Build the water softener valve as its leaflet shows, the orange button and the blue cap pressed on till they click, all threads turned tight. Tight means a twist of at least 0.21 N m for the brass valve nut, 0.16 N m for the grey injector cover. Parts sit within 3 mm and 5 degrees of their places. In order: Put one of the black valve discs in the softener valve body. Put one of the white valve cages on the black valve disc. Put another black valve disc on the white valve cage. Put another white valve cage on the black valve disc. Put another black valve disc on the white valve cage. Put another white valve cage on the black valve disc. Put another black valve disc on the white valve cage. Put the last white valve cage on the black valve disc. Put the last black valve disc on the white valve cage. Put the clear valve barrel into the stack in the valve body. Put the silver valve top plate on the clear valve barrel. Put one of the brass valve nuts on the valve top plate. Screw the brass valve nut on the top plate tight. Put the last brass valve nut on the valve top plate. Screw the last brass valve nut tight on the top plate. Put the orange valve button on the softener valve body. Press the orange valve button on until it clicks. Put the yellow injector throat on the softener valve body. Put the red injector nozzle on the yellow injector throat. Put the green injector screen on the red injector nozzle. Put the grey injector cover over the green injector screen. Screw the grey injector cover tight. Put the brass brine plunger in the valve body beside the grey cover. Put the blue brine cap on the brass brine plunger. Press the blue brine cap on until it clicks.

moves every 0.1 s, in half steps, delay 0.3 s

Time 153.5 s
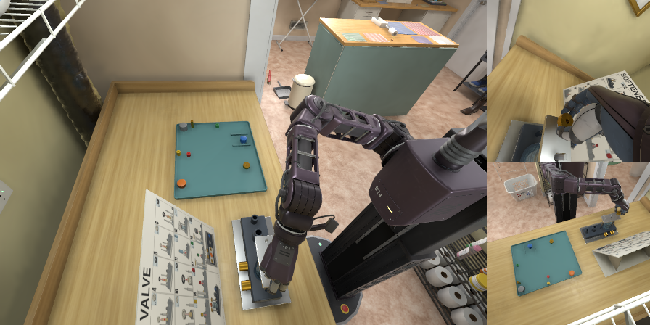C549 R531636285500600500468500405019t513523604i520553605m505555605r492536547l482535543e553591373

R504510499
R502508500t502515495i499493498m500490496
Rt502513496i499494498m500491496
Rt502515495i499493498m500490496
Rt502517495i498492498m499489496
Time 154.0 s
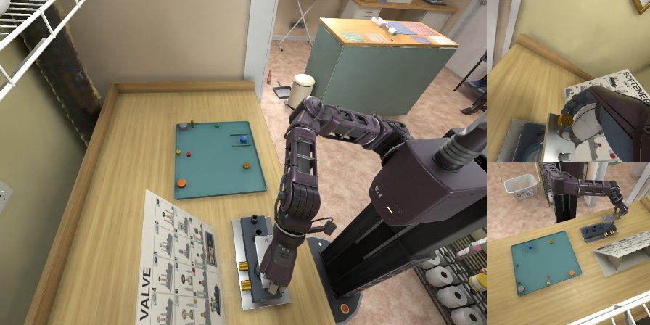C549 R531639285500600500468500405019t512523604i520553605m505556605r492536547l482535543e552592373

Rt502519493i498491497m499488495
R504500501500522500500
R504502501500560500500e524446485
R504500501500590500500t502518494
R504500501500602500500
R502500502500604500500e529476439
R502500502500604502500e510520437
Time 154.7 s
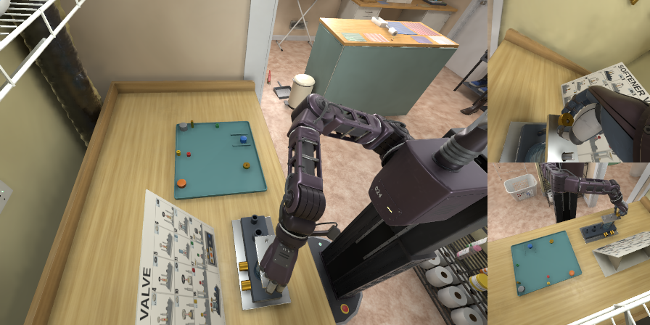C549 R531639285500600500444500417018t513524604i520553605m505556605r492536547l482535543e556584370

R505500503500582502500t501509498i499495499m500493498e498538449
R505500503500544502500t499500500i500499500m500499500
Rt499498500i500502500m500502500
Rt500496500i500504500m500504500
R505500503t500489500i500512500m500510500r500500501l500500501
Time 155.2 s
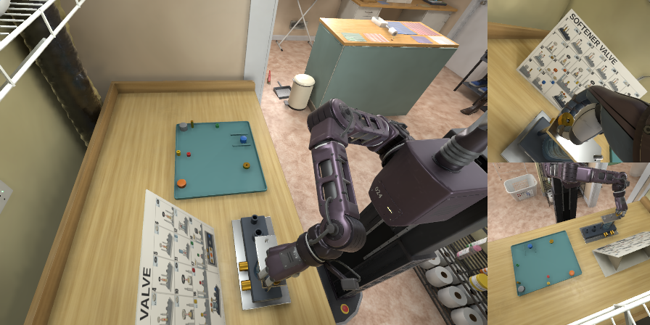C549 R530639285500600500401500483019t513524604i520554605m505557605r492536547l482535543e559585357

Rt500489500i500513499m500512499r500497503l501498503
Ri499511499m500507499r500499504l500499503
Ri500504500m500502500r500497504l501498504
Ri500499500r500500505l500499504
hold
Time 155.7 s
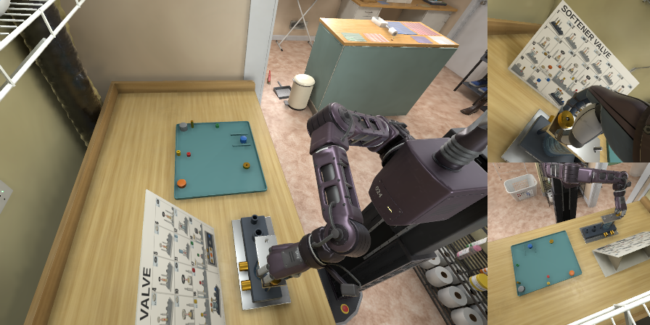C549 R531639286500600500401500485041t513514604i520567605m505568605r492535549l482534544e559585357

Rt500500501m501499500l500500502
Rr500500502l500500501
R500498500l500500501
R492496500
R490496500
